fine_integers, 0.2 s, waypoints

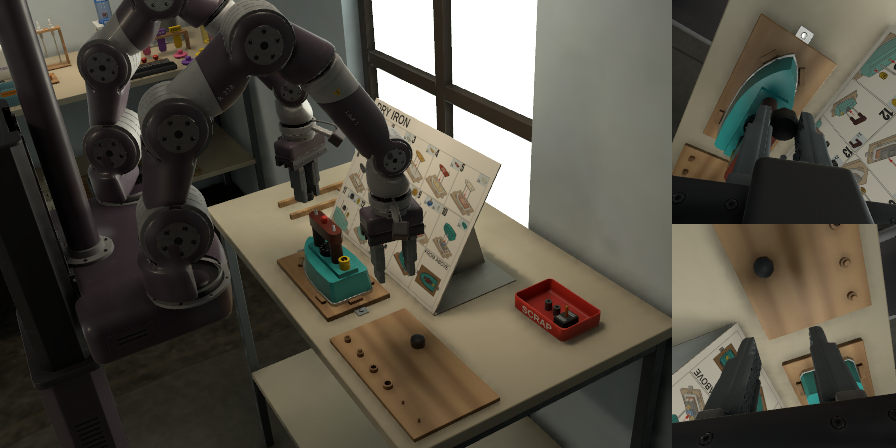R 394 -250 957, 0 1 -100, -98 19 0, 44. L 369 36 994, 1 1 -100, 93 36 1, 24. Base. Camera -113 -1151 1664, 36 79 -51, 88 -46 -10
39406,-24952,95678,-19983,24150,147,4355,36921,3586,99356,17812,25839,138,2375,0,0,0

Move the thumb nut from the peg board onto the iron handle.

39814,-28673,91377,-19477,24612,-136,4355,36903,1275,101180,14176,28028,11,0,7,-5,-1
